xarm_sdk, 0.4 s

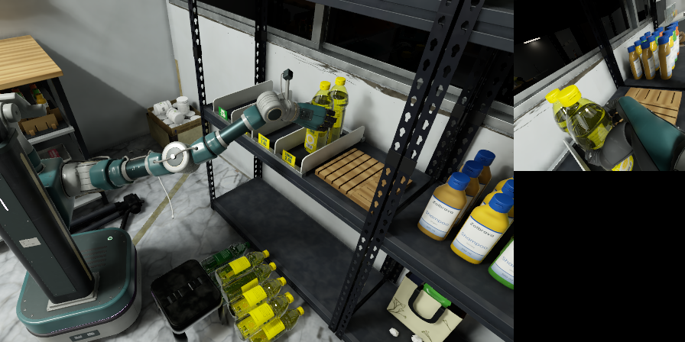R -36 -942 828, 64 -60 -48, -68 -73 0, 61, tips 14 10 124, 20 85 125, 3 86 126, -13 82 121, -28 82 109. Base. Camera -889 -469 1360, 74 -22 -64, -27 -96 1
arm.set_servo_cartesian([-36.3, -942.3, 828.0, 180.0, -61.6, -42.9])
arm.set_gripper_position(538)
arm.move_thumb(14.3, 9.6, 124.5)
arm.move_index(20.1, 84.8, 125.4)
arm.move_middle(2.9, 85.9, 125.7)
arm.move_ring(-13.3, 82.1, 121.2)
arm.move_little(-27.5, 81.5, 109.4)
base.move(0.0, 0.0, 0.0)

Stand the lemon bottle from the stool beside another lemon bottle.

arm.set_servo_cartesian([-35.5, -944.2, 819.2, 179.1, -61.4, -41.8])
arm.set_gripper_position(403)
arm.move_thumb(18.2, 39.6, 119.0)
arm.move_index(20.8, 68.6, 123.9)
arm.move_middle(3.8, 76.4, 124.2)
arm.move_ring(-13.1, 78.2, 120.9)
arm.move_little(-27.6, 81.5, 109.4)
